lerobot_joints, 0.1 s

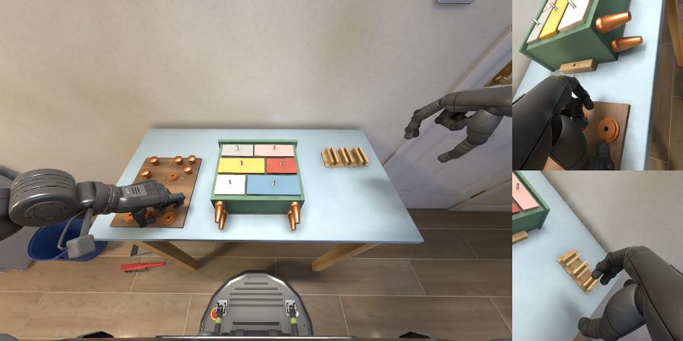R joints 149 88 -109 123 99 -81 19, 379 -344 230, 0 0 -100, 94 33 0, 55, tips 15 12 125, 24 81 125, 6 82 125, -10 40 66, -22 39 59. L joints 59 92 -63 141 85 -45 -4, 313 241 32, 0 0 -100, -60 80 0, 29, tips 16 -17 107, 16 -78 108, 6 -44 74, -10 -40 66, -21 -39 59. Torso joints 212. Base. Head 0 46. Camera 131 0 469, 60 0 -80, 0 -100 0
{"right_j1.pos": 149.4, "right_j2.pos": 88.0, "right_j3.pos": -109.3, "right_j4.pos": 123.3, "right_j5.pos": 98.7, "right_j6.pos": -81.4, "right_j7.pos": 18.6, "right_grip.pos": 57, "right_thumb_x.pos": 14.7, "right_thumb_y.pos": 11.7, "right_thumb_z.pos": 124.5, "right_index_x.pos": 23.8, "right_index_y.pos": 81.0, "right_index_z.pos": 125.3, "right_middle_x.pos": 6.1, "right_middle_y.pos": 81.5, "right_middle_z.pos": 125.4, "right_ring_x.pos": -10.0, "right_ring_y.pos": 39.9, "right_ring_z.pos": 66.1, "right_little_x.pos": -21.6, "right_little_y.pos": 38.7, "right_little_z.pos": 59.4, "left_j1.pos": 58.7, "left_j2.pos": 92.2, "left_j3.pos": -62.5, "left_j4.pos": 141.4, "left_j5.pos": 84.9, "left_j6.pos": -45.2, "left_j7.pos": -3.9, "left_grip.pos": 30, "left_thumb_x.pos": 15.6, "left_thumb_y.pos": -16.5, "left_thumb_z.pos": 107.0, "left_index_x.pos": 15.9, "left_index_y.pos": -77.7, "left_index_z.pos": 107.7, "left_middle_x.pos": 6.4, "left_middle_y.pos": -43.5, "left_middle_z.pos": 74.4, "left_ring_x.pos": -9.7, "left_ring_y.pos": -40.2, "left_ring_z.pos": 65.7, "left_little_x.pos": -21.4, "left_little_y.pos": -38.6, "left_little_z.pos": 59.3, "t1.pos": 211.6, "forward.pos": 0.0, "left.pos": 0.0, "turn_left.pos": 0.0, "pan.pos": 0.1, "tilt.pos": 45.9}

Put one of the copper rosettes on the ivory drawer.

{"right_j1.pos": 149.4, "right_j2.pos": 88.0, "right_j3.pos": -109.3, "right_j4.pos": 123.3, "right_j5.pos": 98.7, "right_j6.pos": -81.4, "right_j7.pos": 18.5, "right_grip.pos": 57, "right_thumb_x.pos": 14.8, "right_thumb_y.pos": 11.0, "right_thumb_z.pos": 124.5, "right_index_x.pos": 23.8, "right_index_y.pos": 80.8, "right_index_z.pos": 125.3, "right_middle_x.pos": 6.1, "right_middle_y.pos": 81.6, "right_middle_z.pos": 125.4, "right_ring_x.pos": -10.0, "right_ring_y.pos": 39.8, "right_ring_z.pos": 66.1, "right_little_x.pos": -21.2, "right_little_y.pos": 39.2, "right_little_z.pos": 59.1, "left_j1.pos": 56.2, "left_j2.pos": 91.1, "left_j3.pos": -64.6, "left_j4.pos": 140.9, "left_j5.pos": 79.8, "left_j6.pos": -43.1, "left_j7.pos": -2.6, "left_grip.pos": 30, "left_thumb_x.pos": 15.7, "left_thumb_y.pos": -16.3, "left_thumb_z.pos": 107.0, "left_index_x.pos": 16.0, "left_index_y.pos": -77.8, "left_index_z.pos": 108.2, "left_middle_x.pos": 6.4, "left_middle_y.pos": -43.6, "left_middle_z.pos": 74.7, "left_ring_x.pos": -9.7, "left_ring_y.pos": -39.6, "left_ring_z.pos": 65.8, "left_little_x.pos": -21.2, "left_little_y.pos": -38.6, "left_little_z.pos": 59.4, "t1.pos": 211.6, "forward.pos": 0.0, "left.pos": 0.1, "turn_left.pos": 0.0, "pan.pos": 0.1, "tilt.pos": 45.9}
